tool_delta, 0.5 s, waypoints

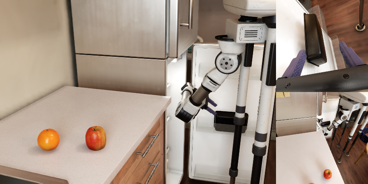R 472 769 1852, 79 62 -2, -24 28 -93, 75. Camera 1451, -1 33 94, 100 2 0

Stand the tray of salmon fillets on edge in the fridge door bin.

R518555472499500500500
